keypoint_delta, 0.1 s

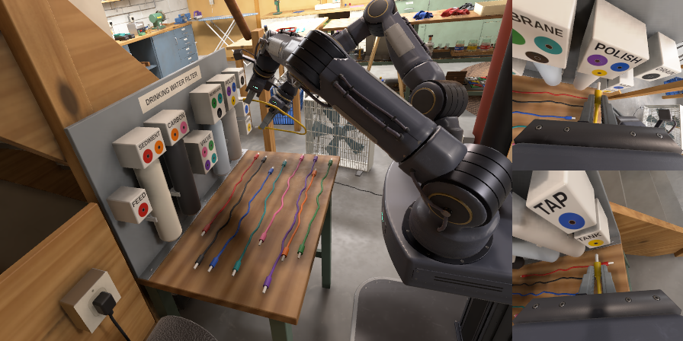R -28 479 1113, -63 77 -7, 32 34 88, 12. L -64 333 1015, -44 77 45, 32 -34 89, 12. Base. Camera 613, -6 52 85, 99 12 0

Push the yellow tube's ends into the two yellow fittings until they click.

R493500503505504510497496489 L495500501495504490503496511 B500500500
